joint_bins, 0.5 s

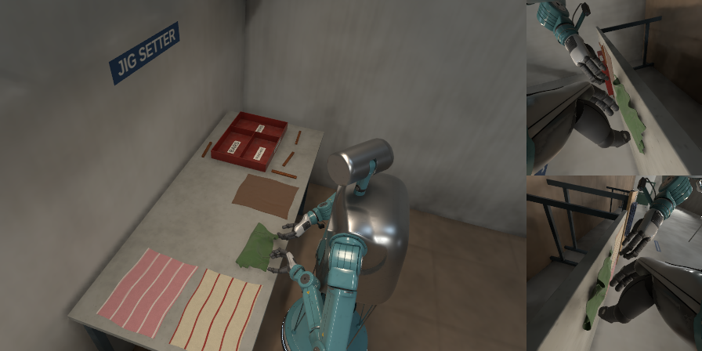R joints -2 47 -55 137 -35 -33 -10, 332 -85 49, 86 1 -50, 6 99 12, 45, tips 15 17 124, 21 77 125, 4 77 125. L joints -4 48 -55 137 -40 -34 -6, 328 95 49, 87 2 -50, -9 99 -12, 45, tips 15 -17 124, 21 -76 126, 4 -77 126. Torso joints 295. Base. Camera 168 943 1292, 20 -73 -66, -95 -31 6

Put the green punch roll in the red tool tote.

159 127 136 129 189 112 143 141 128 125 128 128 132 128 128 132 128 161 128 136 131 194 112 141 141 128 131 128 128 124 128 128 124 128 128 128 128 128
